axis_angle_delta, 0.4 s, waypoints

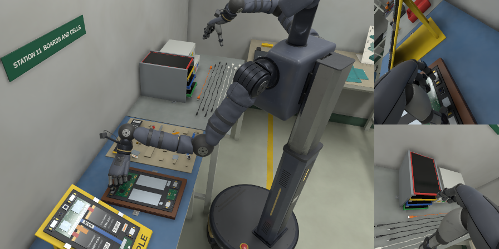R 504 -38 428, 0 0 -100, 100 0 0, 96, tips 15 -12 123, 21 106 124, 4 106 125, -13 107 122, -28 104 102. L 323 673 31, 0 -1 -100, 55 -83 1, 40, tips 14 -9 118, 15 -84 119, 6 -43 74, -10 -41 66, -21 -39 60. Base. Camera -428 1020 957, 57 -55 -61, -67 -74 5

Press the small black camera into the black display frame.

right position: 0.0 0.0 0.0
left position: 0.8 -1.0 1.0; rotation: -0.83 -0.56 0.01 3.2; gripper: 4.3; thumb: 0.1 0.2 0.1; index: 0.0 -0.2 0.1; middle: 0.0 0.0 -0.1; ring: 0.0 0.0 0.0; little: 0.0 0.0 0.0
base: 0.0 0.0 0.0
